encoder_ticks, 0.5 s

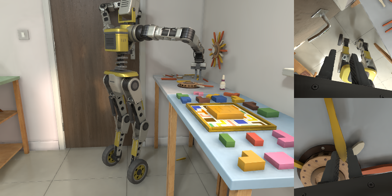R joints 70 82 -92 97 -96 69 -7, 372 -455 881, 0 0 -100, 41 -91 0, 16. L joints -13 139 50 103 -36 100 -134, 320 210 1300, 0 0 -100, 0 -100 0, 28. Torso joints 465. Base. Camera -1053 -1295 1145, 69 68 -26, 70 -71 0
2846,2975,999,3155,955,2829,1964,16,1897,3633,2616,3217,1635,3181,524,28,465,0,0,2048

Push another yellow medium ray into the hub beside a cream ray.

2802,3133,987,3162,1002,2770,1557,14,1897,3633,2616,3218,1635,3181,524,28,465,0,0,2048
